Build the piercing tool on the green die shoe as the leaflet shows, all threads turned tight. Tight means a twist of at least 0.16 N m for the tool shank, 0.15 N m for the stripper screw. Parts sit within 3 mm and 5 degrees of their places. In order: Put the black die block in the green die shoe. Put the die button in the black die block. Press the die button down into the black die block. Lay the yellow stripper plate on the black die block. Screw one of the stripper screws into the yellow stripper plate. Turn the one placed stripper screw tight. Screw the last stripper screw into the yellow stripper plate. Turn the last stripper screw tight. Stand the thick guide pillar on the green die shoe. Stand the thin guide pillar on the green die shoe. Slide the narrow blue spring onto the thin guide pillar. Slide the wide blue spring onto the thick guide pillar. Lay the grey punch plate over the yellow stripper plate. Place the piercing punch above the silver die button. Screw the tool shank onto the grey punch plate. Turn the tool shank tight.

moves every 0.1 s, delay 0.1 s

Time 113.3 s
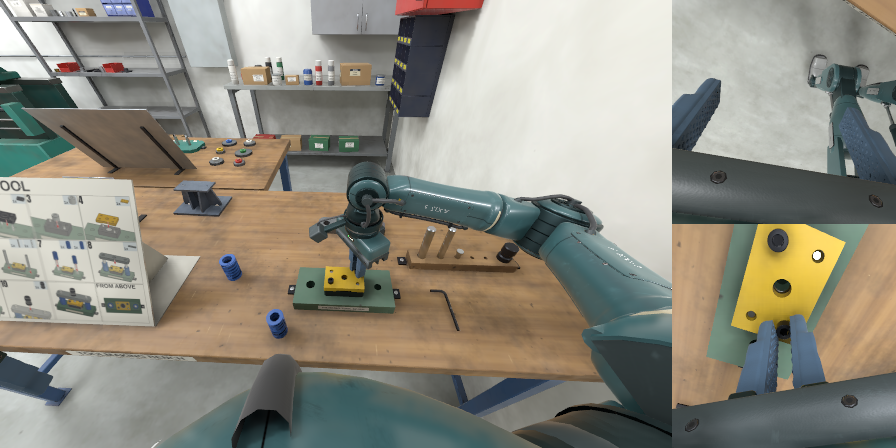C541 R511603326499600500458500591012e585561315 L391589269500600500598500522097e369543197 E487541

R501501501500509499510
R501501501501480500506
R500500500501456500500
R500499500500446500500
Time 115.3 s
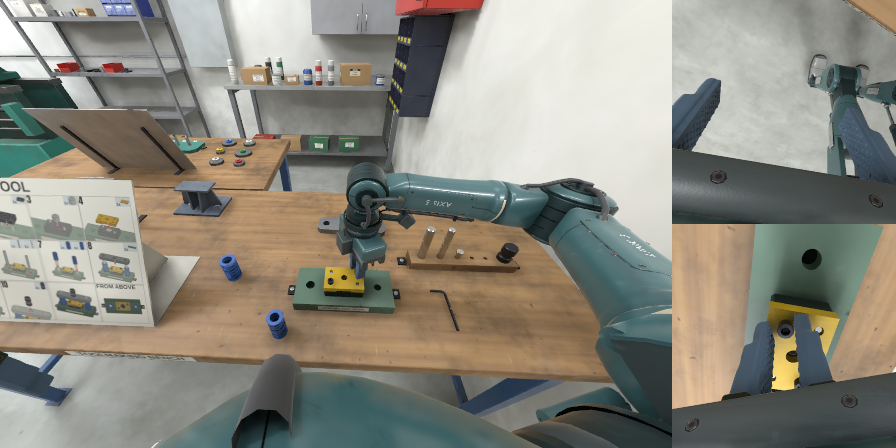C541 R511604326500600500546500411018e586554316 L391589269500600500598500522097e369543197 E487541

R500500500500445500500
R500500500500445500500e501493501
R500500500500444500500
R500500500500444500500
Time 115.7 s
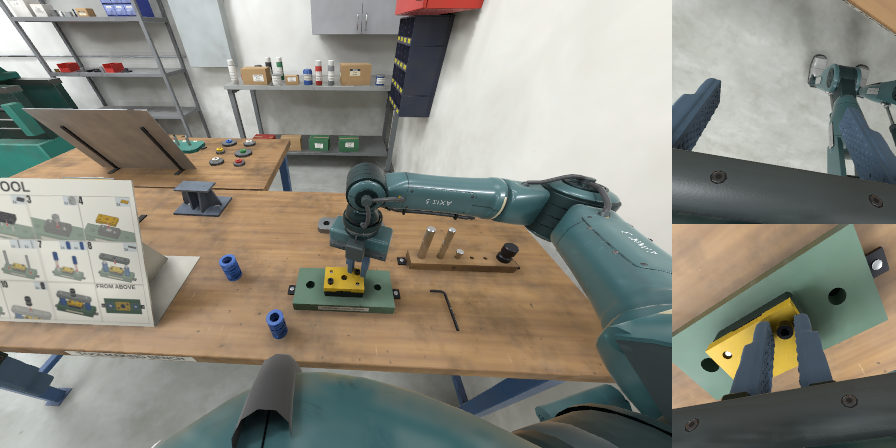C541 R511604326500600500597500474018e586552317 L391589269500600500598500522097e369543197 E487541

R500500500500444500500
R500500500500444500500
R500500500500445500500
R500500500500445500500
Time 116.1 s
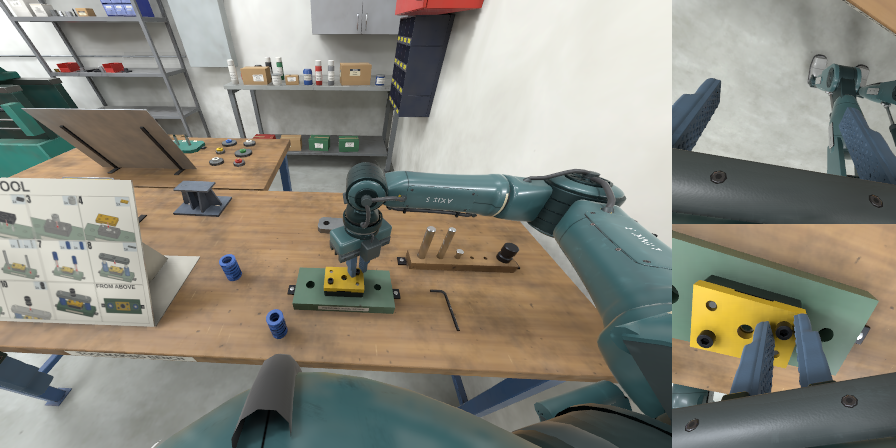C541 R511604326500600500584500555018e586550317 L391589269500600500598500522097e369543197 E487541

R500500500500448500482
R500500500500466500500
R500500500500487500500
R501500501
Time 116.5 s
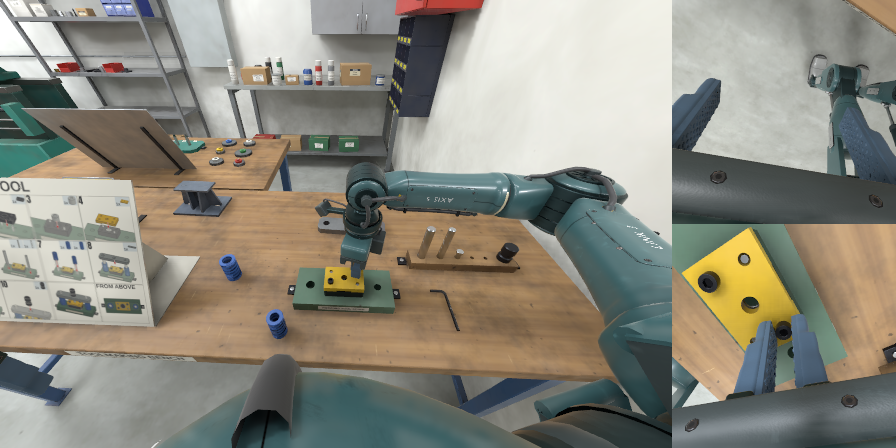C541 R511604326500600500529500596012e586550317 L391589269500600500598500522097e369543197 E487541

hold
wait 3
R501500501500523500500
R501500501500547500500
R501500501500556500500e499500500
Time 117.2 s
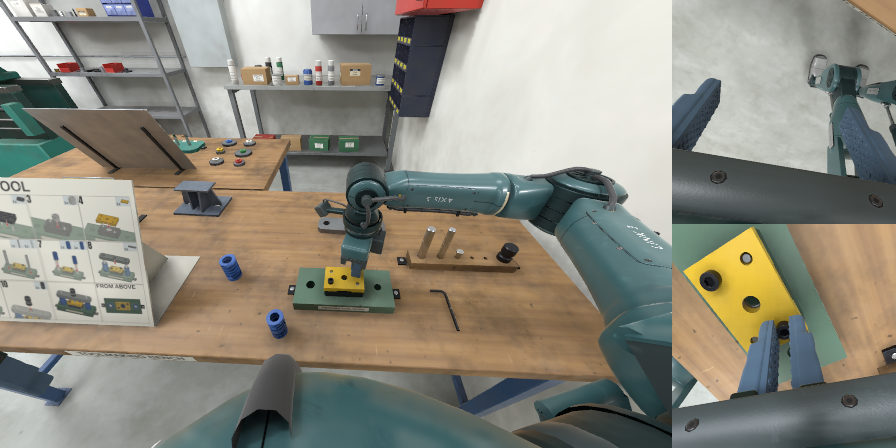C541 R511604326500600500539500592011e586550317 L391589269500600500598500522097e369543197 E487541

R501500500500556500500
R501500500500556500500
R500500500500556500500
R500500500500556500500
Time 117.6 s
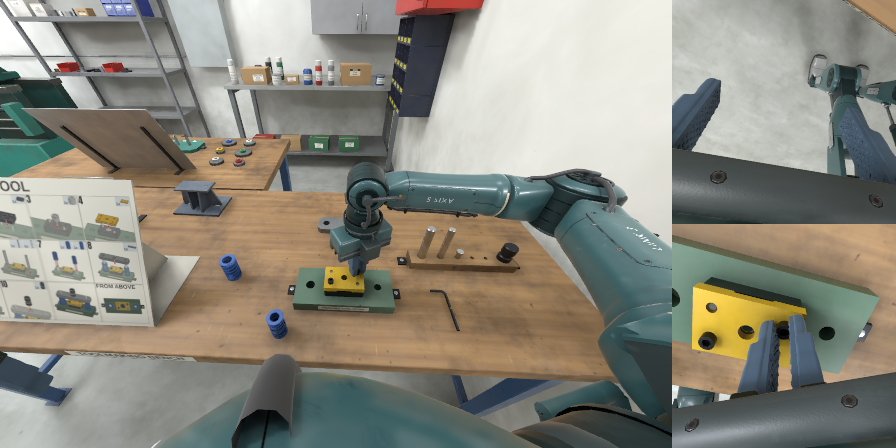C541 R511604326500600500594500533011e586551317 L391589269500600500598500522097e369543197 E487541

R500500500499556500500
R500500500499556500500
R500500500500555500500
R499500500500555500500
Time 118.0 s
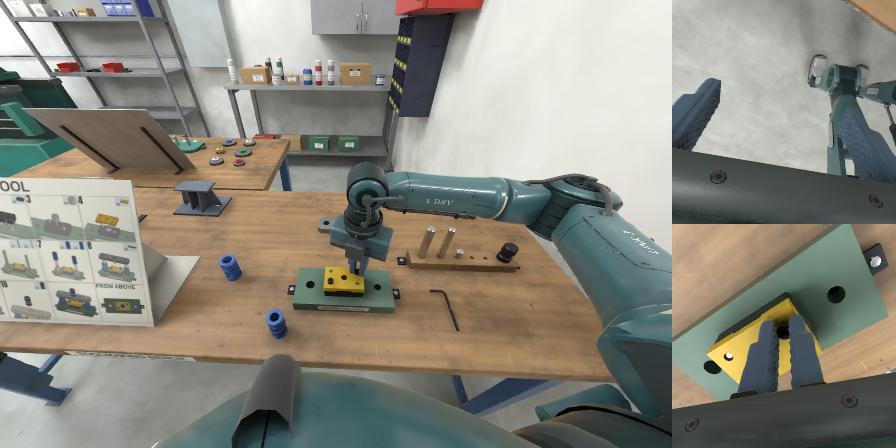C541 R511604326500600500587500451011e586552316 L391589269500600500598500522097e369543197 E487541

R499500500500556500500
R499500500500556500500
R499501500500556500500e500501500
R499501501500556500500
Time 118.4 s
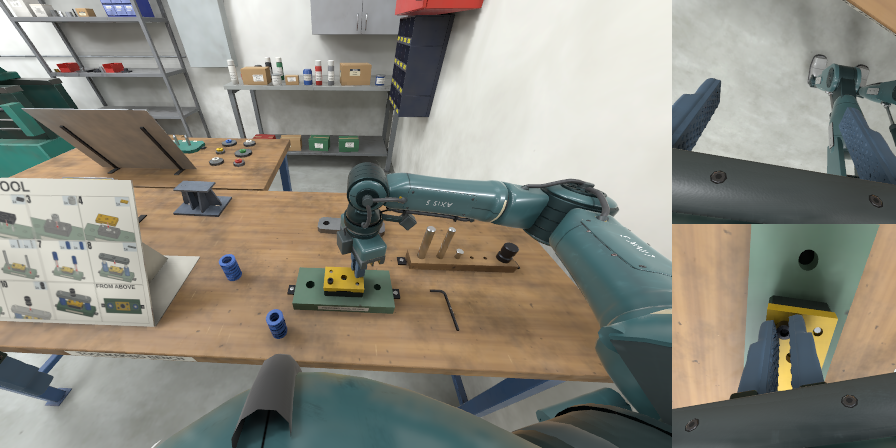C541 R511604326500600500523500403011e586555316 L391589269500600500598500522097e369543197 E487541

R499501501500555500500
R499501501500555500500
R499501501500556500500
R499501502500556500500
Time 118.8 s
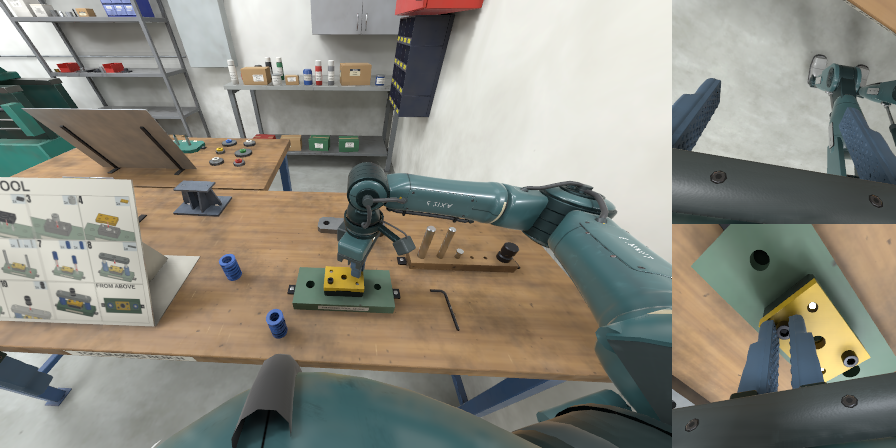C541 R511603326500600500443500418011e586555316 L391589269500600500598500522097e369543197 E487541

R499501502500556500500
R500501502500556500500
R500501502500556500500
R500501502501556500500
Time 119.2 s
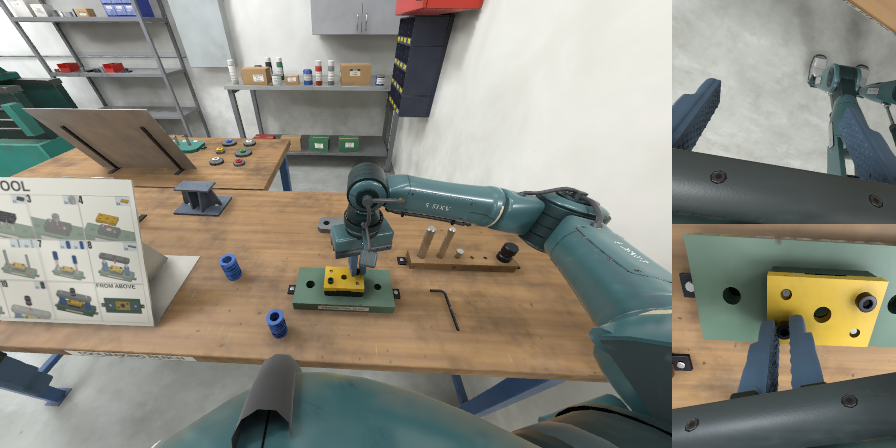C541 R511603326499600500401499487011e586558316 L391589269500600500598500522097e369543197 E487541

R500501502501556499500
R500501502500556499500
R501501502500556500500
R501501502500556500500e500503499
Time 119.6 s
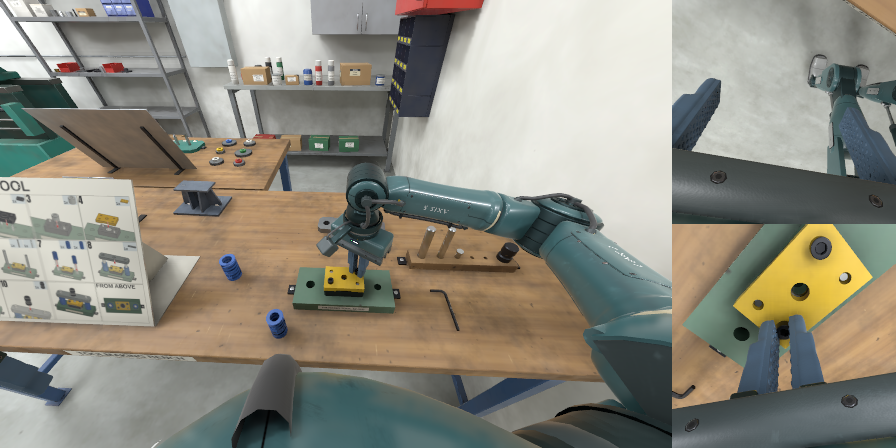C541 R511604326500600500424500565011e585561315 L391589269500600500598500522097e369543197 E487541

R501501502500552499500
R500500500500491500500
hold
hold
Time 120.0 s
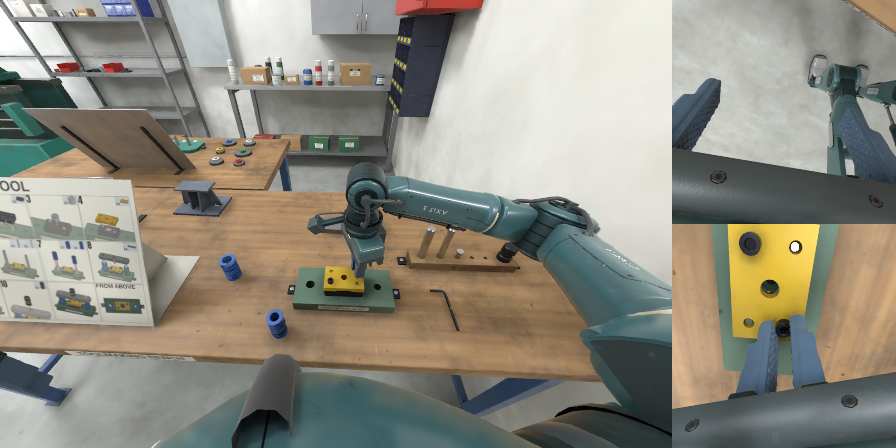C541 R511604326500600500460500591012e585561315 L391589269500600500598500522097e369543197 E487541

hold
hold
R500500500500522500500
R500500500500541500512
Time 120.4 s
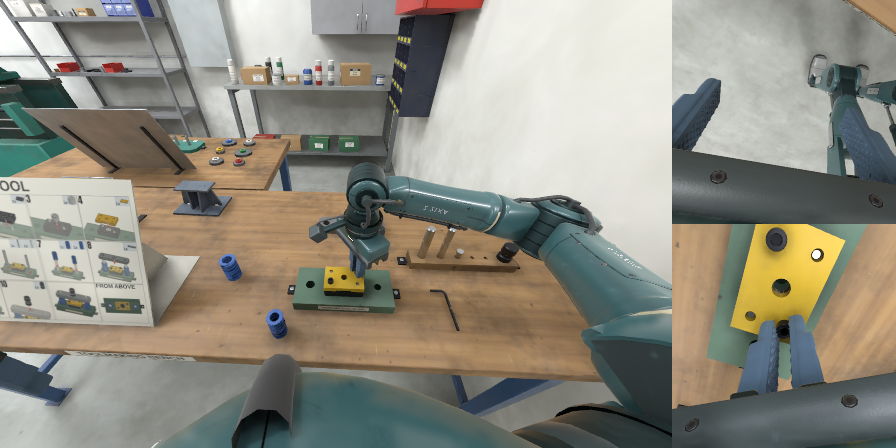C541 R511604326499600500452500588011e585561315 L391589269500600500598500522097e369543197 E487541

R500500500500532500500
R500500500500513500500
hold
hold
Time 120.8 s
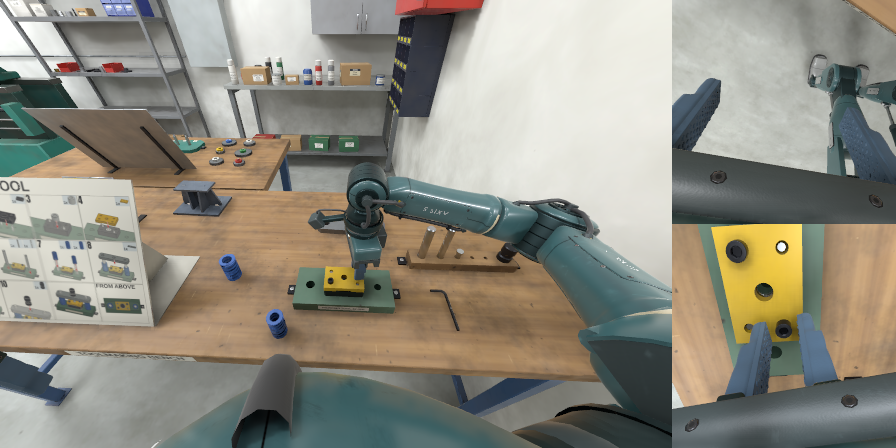C541 R511603326499600500488500599023e585562315 L391589269500600500598500522097e369543197 E487541

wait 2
R500497500
R500493500500499500500
R503485501500494500500
R507479503500487500510
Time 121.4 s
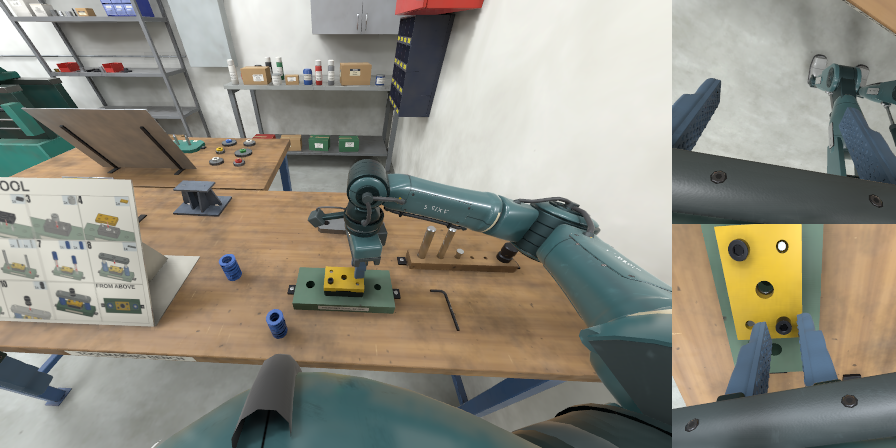C541 R511601326499600500486500599023e585562315 L391589269500600500598500522097e369543197 E487541

R511481506500473500500e510483500
R514488506500459500500e516477498
R517492507500452500500e516479496
R518493508500451500500e516486494
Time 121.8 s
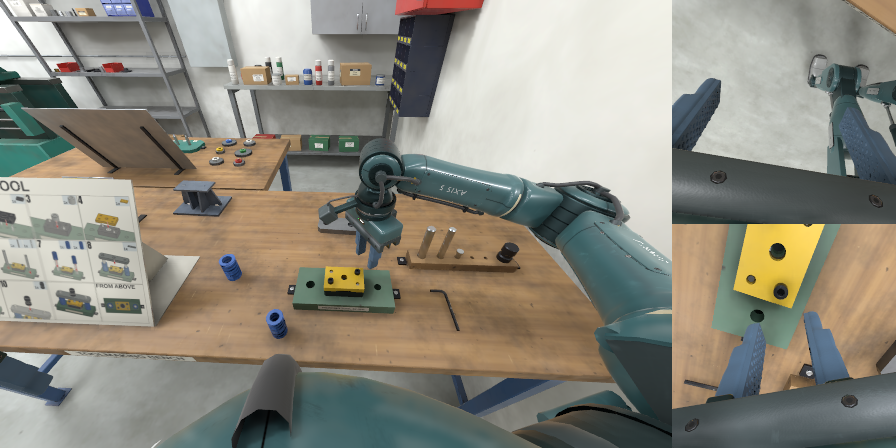C541 R517594328499600500443500582033e589555315 L391589269500600500598500522097e369543197 E487541

R518494509500451500500e514494493
R519494509500452500500e515495492
R519494508500452500500
R518494508501451500500
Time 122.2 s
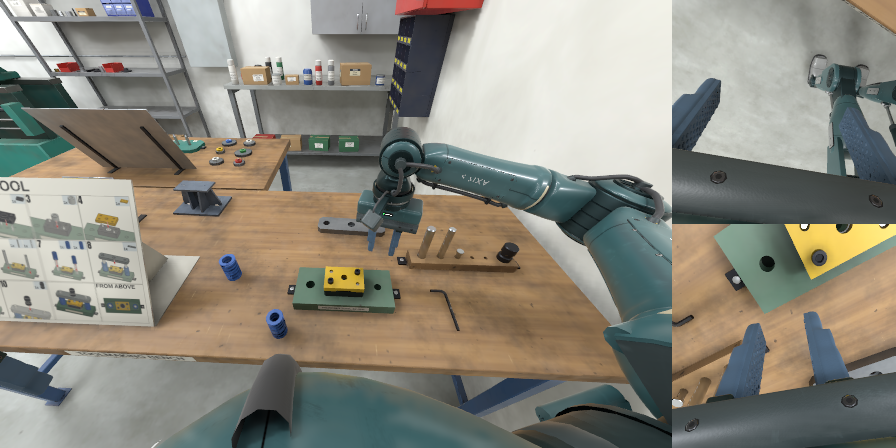C541 R525592332500600499403500523033e595550312 L391589269500600500598500522097e369543197 E487541

R518494509501451500500
R519494509500451500500
R519494508500451500500
R518494508500451500500
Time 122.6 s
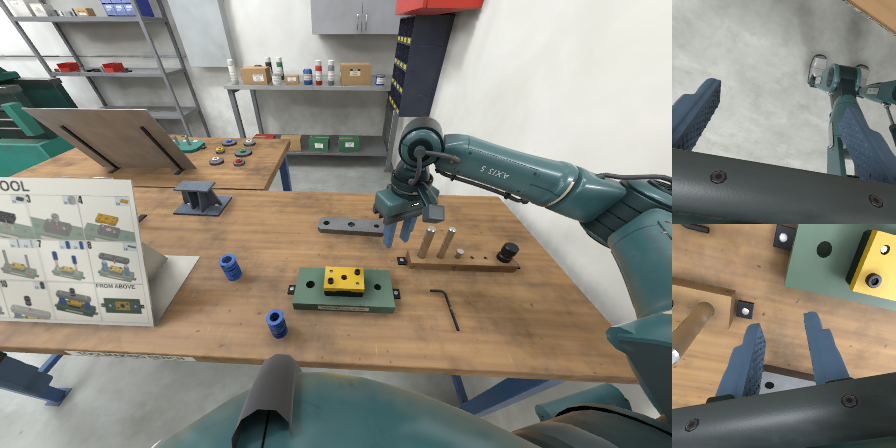C541 R533589336500600500412500452033e601549308 L391589269500600500598500522097e369543197 E487541

R518494508500451500500
R518494508500451500500
R519494508500451500500
R519494509500451500500
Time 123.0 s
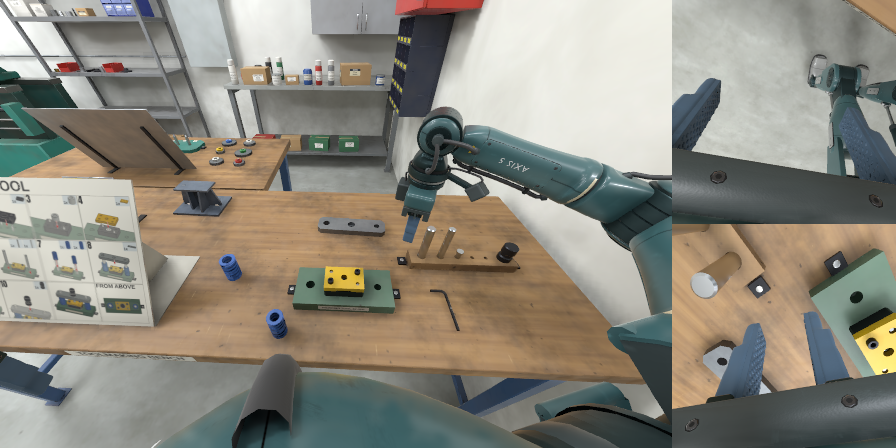C541 R541586339500600499467499406033e605547305 L391589269500600500598500522097e369543197 E487541

R518495509501451500500
R518495508501451500500e509494492
R518496508500452500500
R518496508500453500500
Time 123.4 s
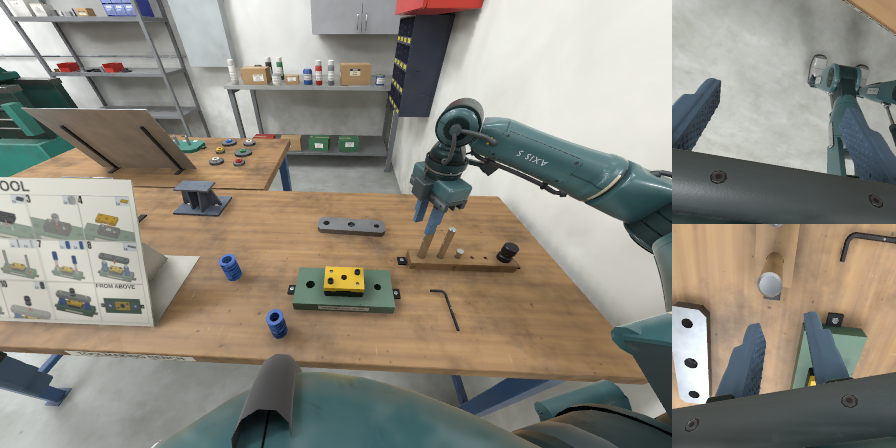C541 R549584343500600500538500408033e609546302 L391589269500600500598500522097e369543197 E487541

R515498507500460500500
R511498505500470500500
R506499502500483500500
R502500501
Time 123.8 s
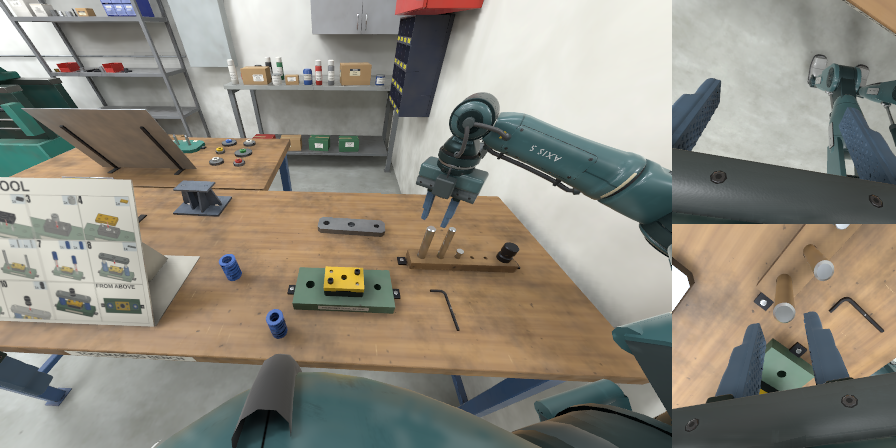C541 R555583346500600500580500440033e611545299 L391589269500600500598500522097e369543197 E487541

hold
hold
R500509500500500499500
R500518500
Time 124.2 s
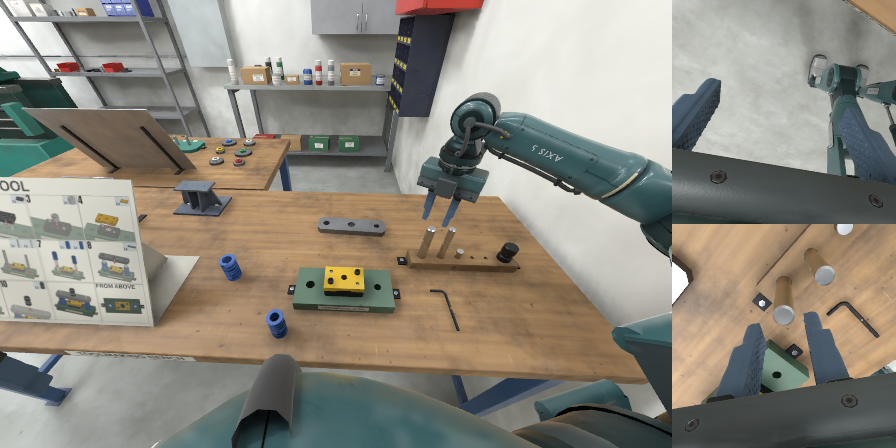C541 R555583346500600500581500441033e612545299 L391589269500600500598500522097e369543197 E487541

R500521500
R500520500
R500518500
R500515500
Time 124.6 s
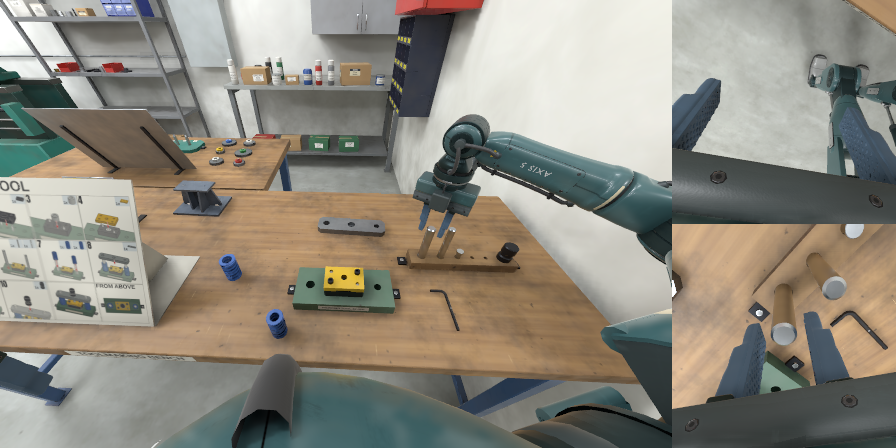C541 R555592346501600500581499441033e612547298 L391589269500600500598500522097e369543197 E487541

R500508500
hold
hold
R500500500500500500477
hold
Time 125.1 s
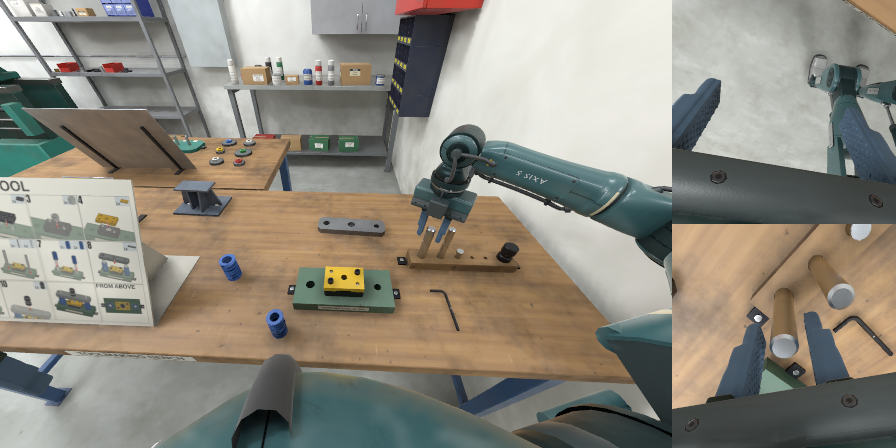C541 R555595346501600500581499441033e612549298 L391589269500600500598500522097e369543197 E487541

R500501500
hold
hold
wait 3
R500486500
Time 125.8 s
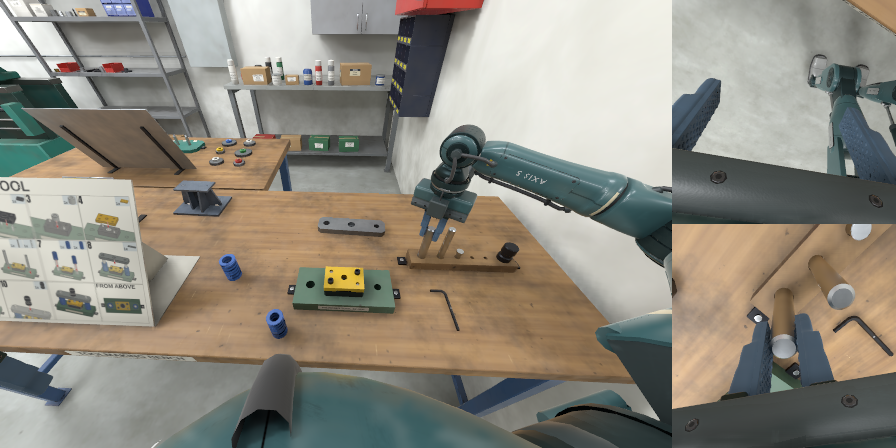C541 R555595346501600500581500441019e612549298 L391589269500600500598500522097e369543197 E487541

R499471500
R493465498
R486469495500499500500
R472478492500498500500e486491515
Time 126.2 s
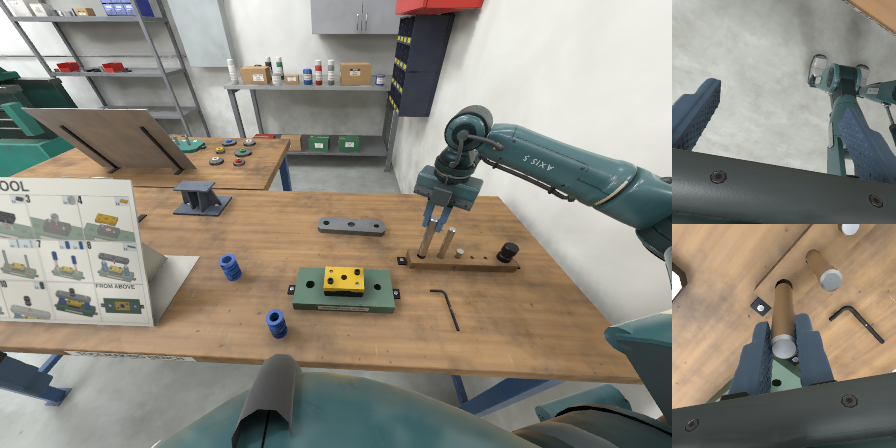C541 R554586346501600500581499441019e611546299 L391589269500600500598500522097e369543197 E487541

R461487488500497500500
R454491486500497500500e475493522
R452491486500497500500e473489522
R451491485500497501500e471484521 Le499498500
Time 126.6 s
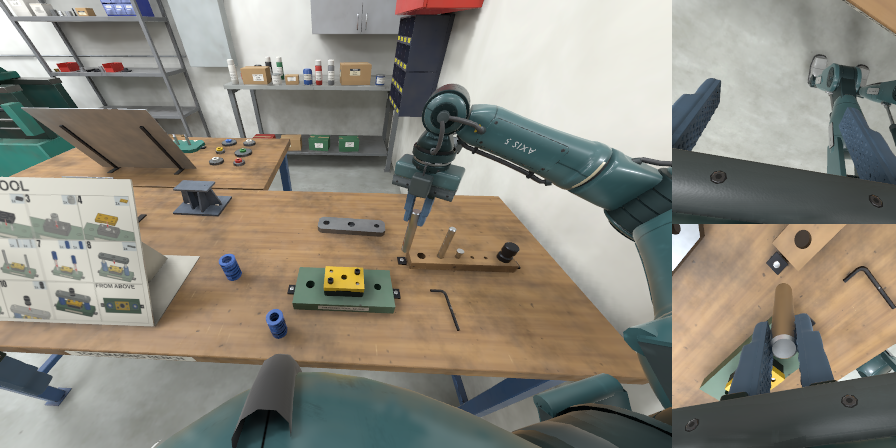C541 R539579341501600500583499444019e603543307 L391588269500600500598500522097e369543197 E487541

R451492485500497501500e467482520
R452492485500497500500
R452493485500497500500
R452496485500497500500
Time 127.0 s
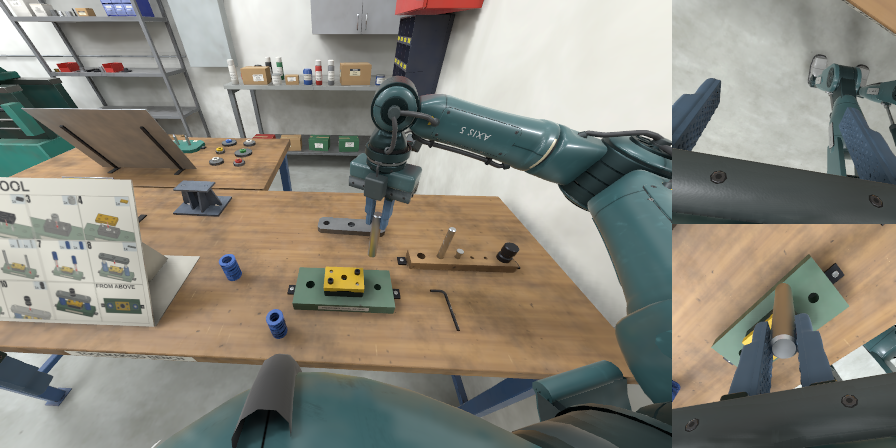C541 R517576335501600500585499448019e588537316 L391589269500600500598500522097e369542197 E487541

R452498485500497501500
R453500485500496501500
R455503486
R465511490501498500500
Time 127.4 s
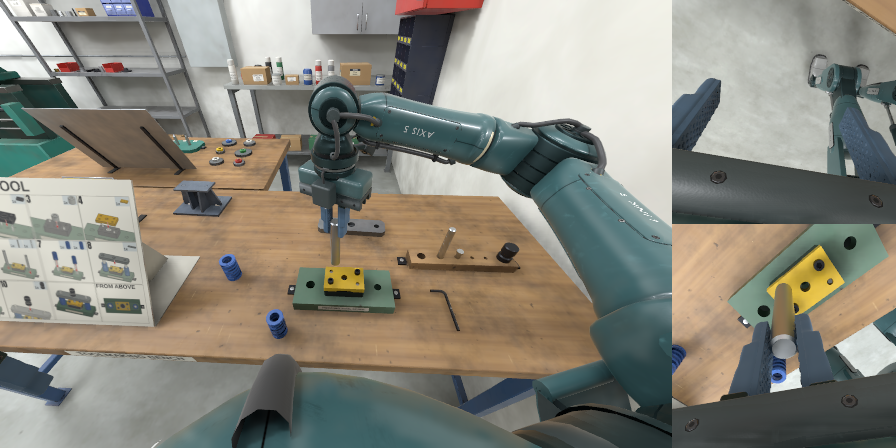C541 R497575328501600500588499453019e570536323 L391589269500600500598500522097e369542197 E487541

R477520493
R488524496500499501500
R494524498
R498514499
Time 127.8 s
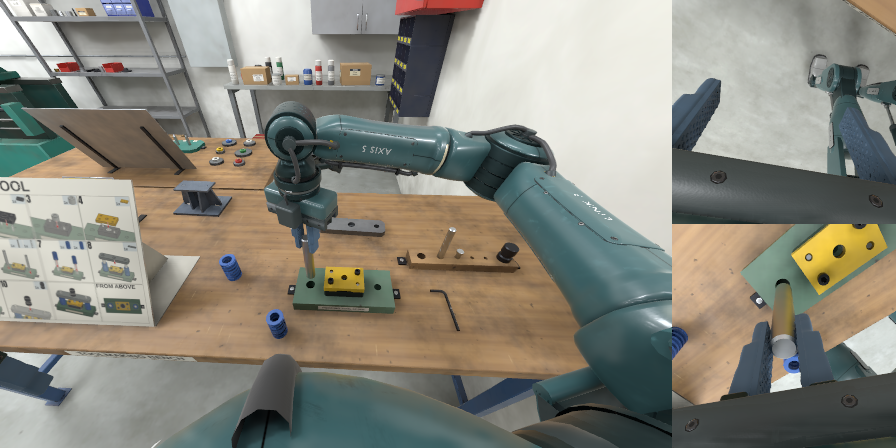C541 R485583325500600500589500454019e560539324 L391589269500600500598500522097e369542197 E487541

R499504499
hold
hold
hold
R500501500
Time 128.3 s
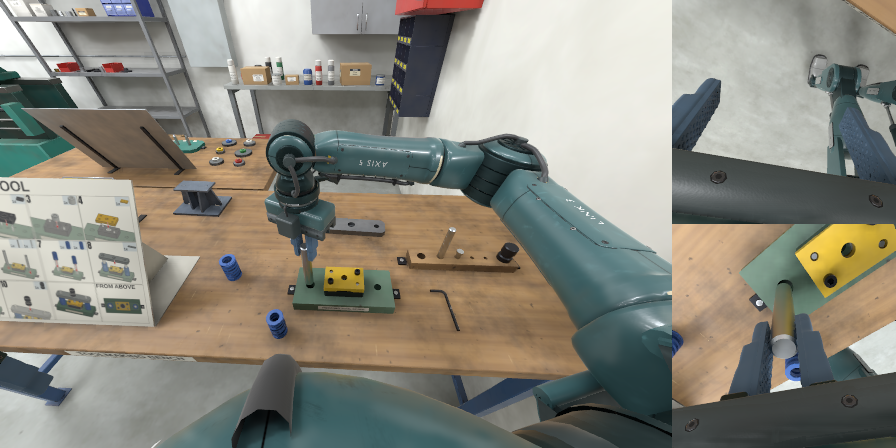C541 R484587324500600500589500455019e559541324 L391589269500600500598500522097e369542197 E487541

R501504499500500499500
R501505499
R500505500
R500505500
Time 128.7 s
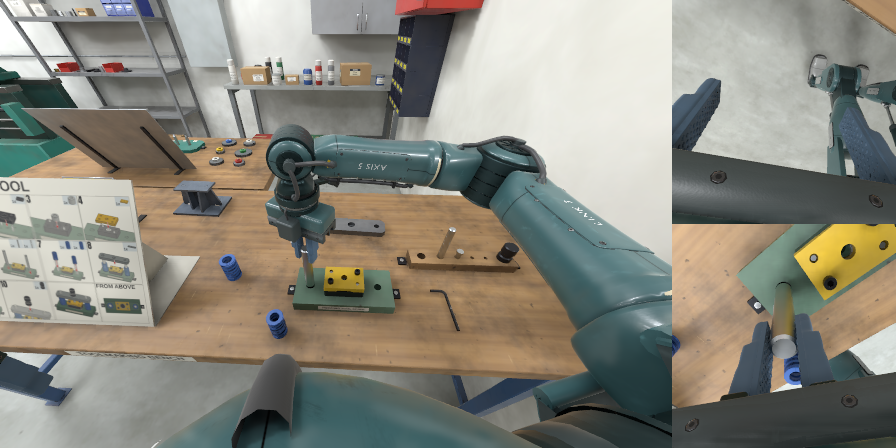C541 R485589324501600500589499455019e559542324 L391589269500600500598500522097e369542197 E487541

R500505500
R500505500
R500505500
R500505500
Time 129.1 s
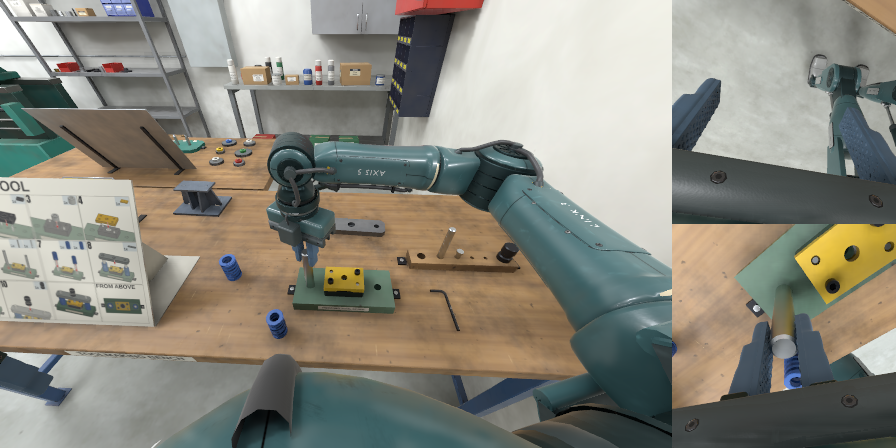C541 R485592324501600500589499455019e559543324 L391589269500600500598500522097e369542197 E487541

R500504500
R500504500
R500505500
R500505500
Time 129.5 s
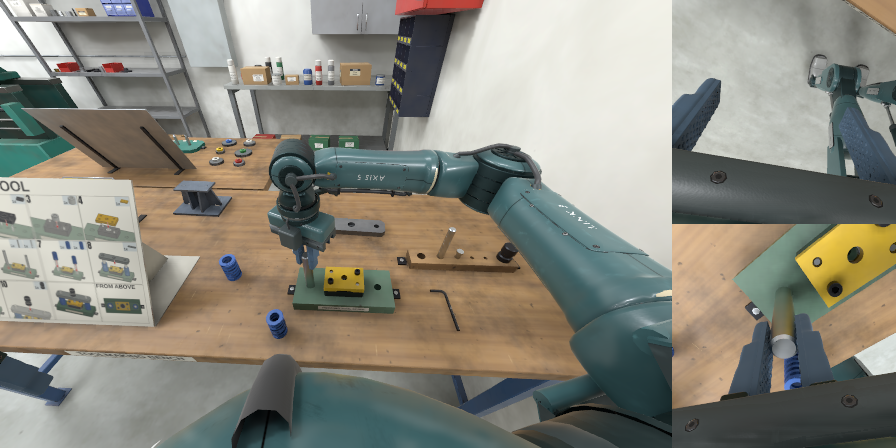C541 R485594324501600500589499455019e559544324 L391589269500600500598500522097e369542197 E487541

R500505500500500500512
hold
hold
hold
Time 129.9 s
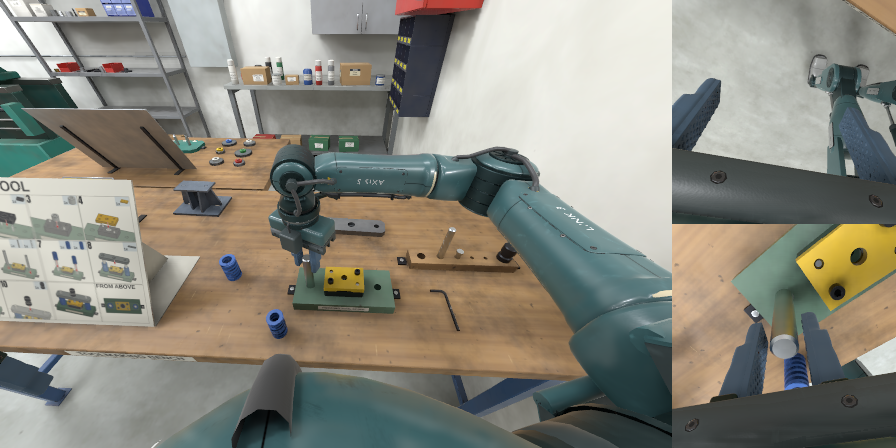C541 R485596324501600500589499455032e559545324 L391589269500600500598500522097e369542197 E487541

hold
hold
hold
hold
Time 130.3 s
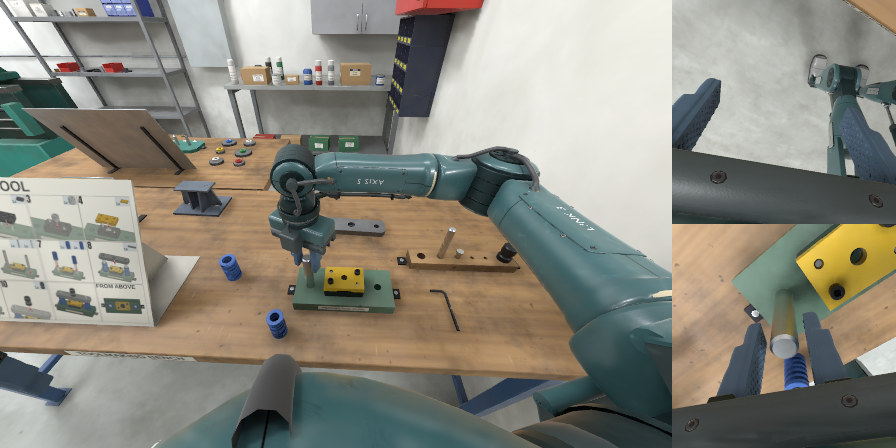C541 R485595324501600500589499455031e559545324 L391589269500600500598500522097e369542197 E487541

hold
hold
hold
hold
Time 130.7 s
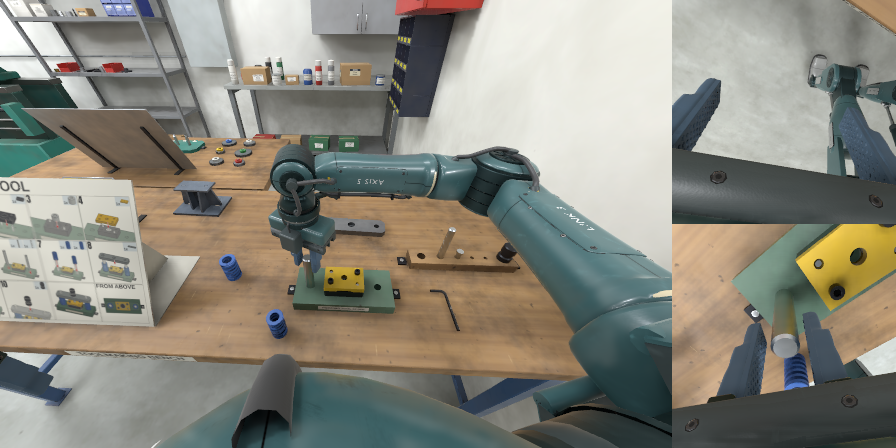C541 R485595324501600500589499455031e560545324 L391589269500600500598500522097e369542197 E487541

hold
hold
R500486500
R501472500
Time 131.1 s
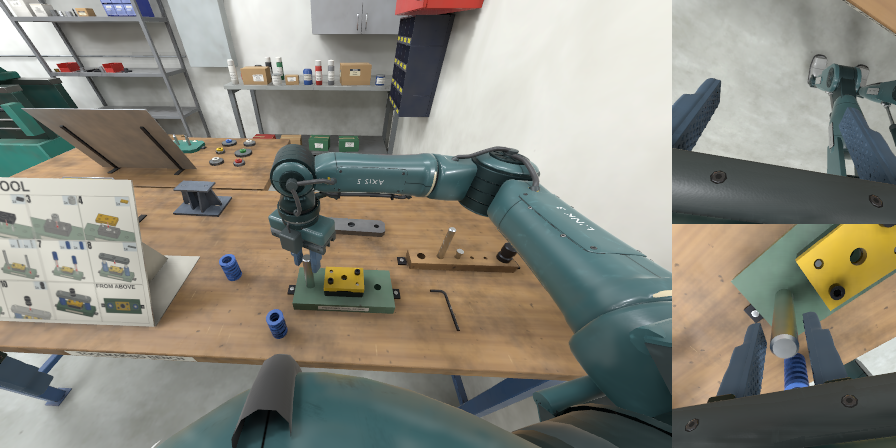C541 R485595324501600500589499455031e559545324 L391589269500600500598500522097e369542197 E487541

R506469501
R514475503500500500497
R527485507
R538495510
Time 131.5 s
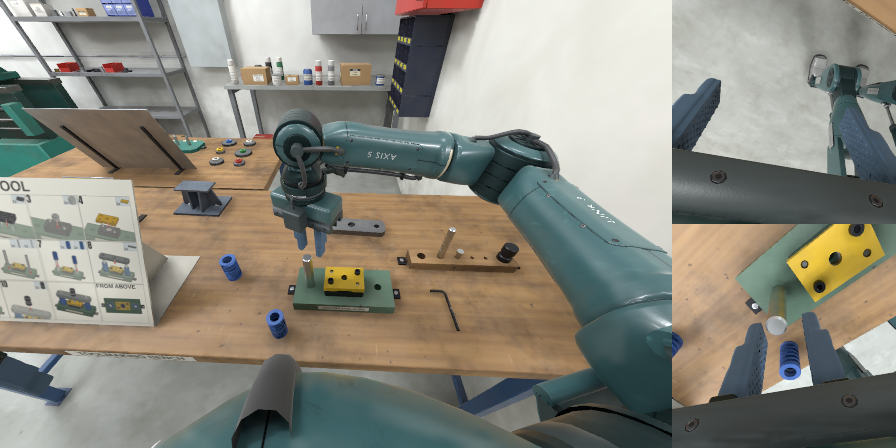C541 R489583325500600500589500455028e562540324 L391589269500600500598500522097e369542197 E487541

R545500512
R548500512e547500487
R549500512e546499484
R549501512e542500482
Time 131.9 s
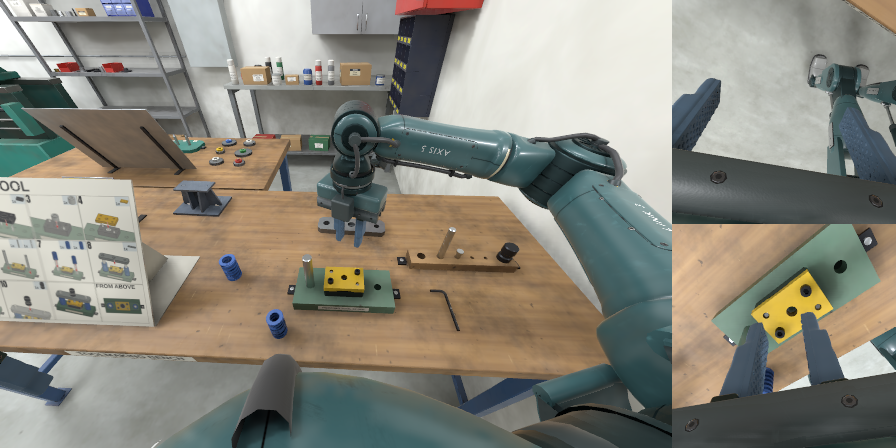C541 R509582330500600500589500455028e580539320 L391589269500600500598500522097e369542197 E487541

R549501512
R549501513
R549501513
R549500513500500500500
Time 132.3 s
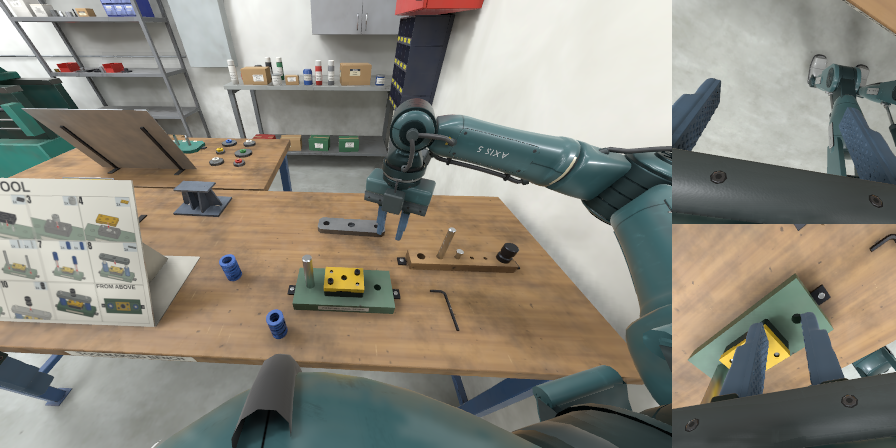C541 R530583336500600500589500455028e598540311 L391589269500600500598500522097e369542197 E487541

R549500512
R549500512
R549501513
R547501513
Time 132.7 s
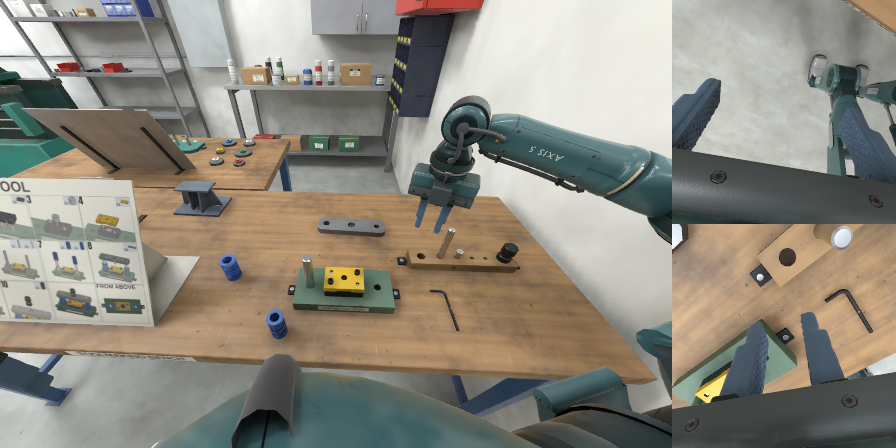C541 R552583341500600500589500455028e611541300 L391589269500600500598500522097e369542197 E487541

R538500510
R528500507
R515500504
R505500501
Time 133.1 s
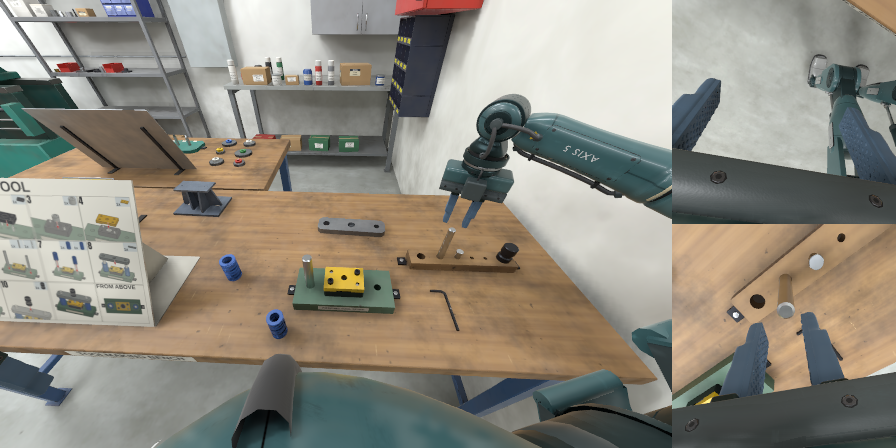C541 R567583345500600500589500455028e618541292 L391589269500600500598500522097e369542197 E487541

hold
hold
R499509501
R499518501
R499521501
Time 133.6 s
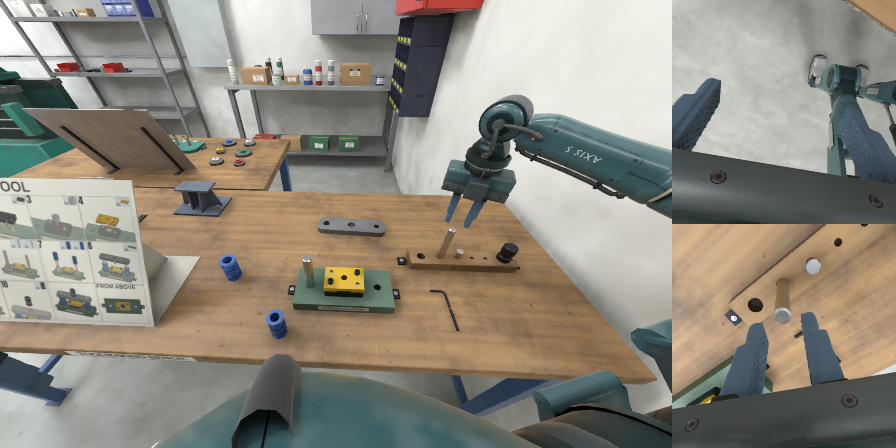C541 R567585345500600500589500455028e618542291 L391589269500600500598500522097e369542197 E487541

R500519501
R500518500
R500515500
R500508500
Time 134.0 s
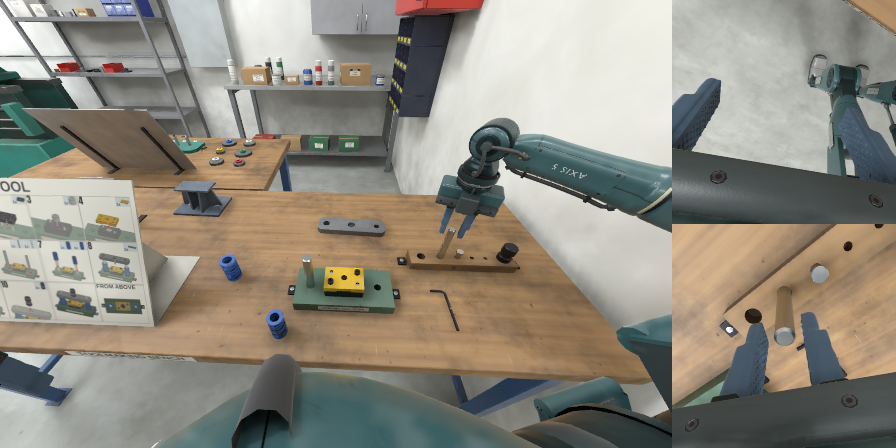C541 R567593345500600500589500455028e618544291 L391589269500600500598500522097e369542197 E487541

hold
hold
R500500500500500500479
R500501500
hold
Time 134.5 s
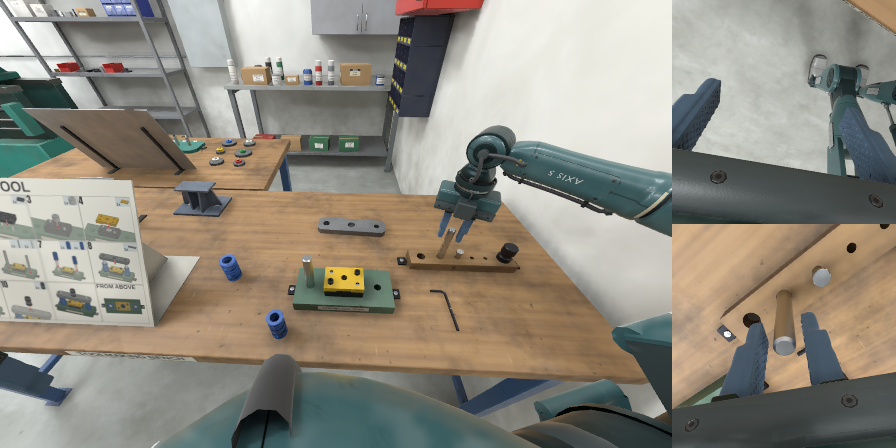C541 R567595345500600500589500455027e618544290 L391589269500600500598500522097e369542197 E487541

hold
hold
hold
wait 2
R500485500
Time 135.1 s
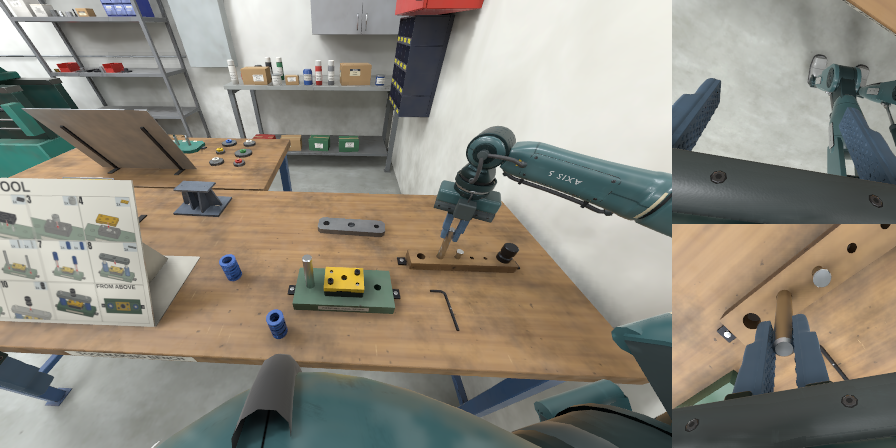C541 R567596346500600500589500455015e618544290 L391589269500600500598500522097e369542197 E487541

R499471499
R494468497e498490504
R487475493e496491505 Le500503501
R475486487e494495509
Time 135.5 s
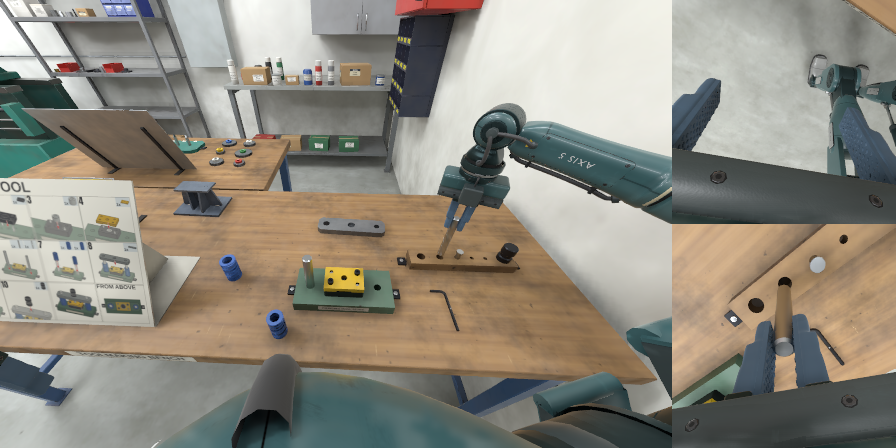C541 R565585345500600500589500455015e618542291 L391589269500600500598500522097e369543197 E487541

R464496481e490499513
R458501478e487500516
R455503477e484501519
R454503476e479501522
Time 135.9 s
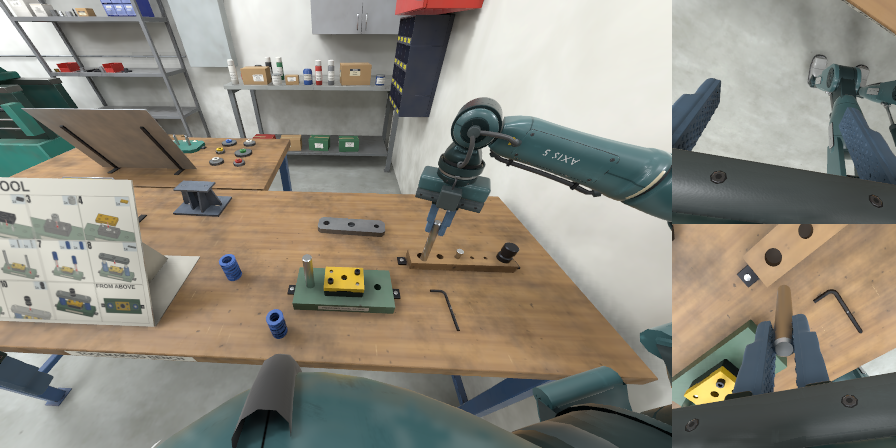C541 R550583336501600500589499455015e614540296 L391589269500600500598500522097e369543197 E487541

R454503476e477501523
R456503476e475501523
R460503478e473500522
R470505484e479501516
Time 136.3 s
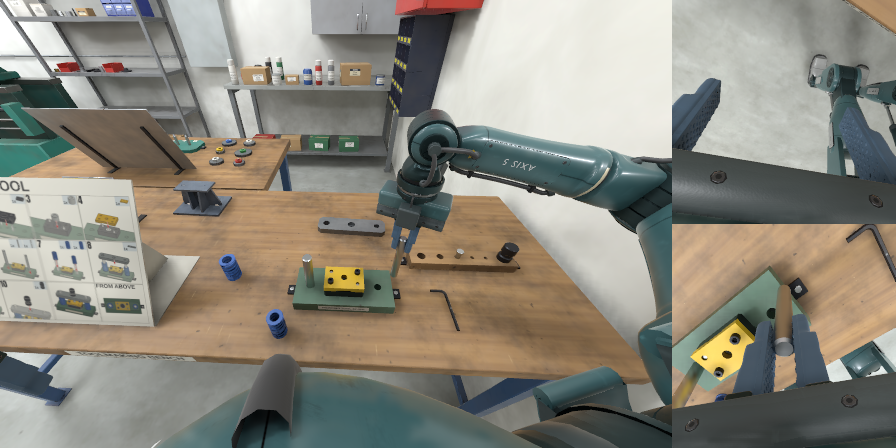C541 R530585326501600500589500455015e604541306 L391589269500600500598500522097e369543197 E487541

R482507491
R492505496
R498501499
hold
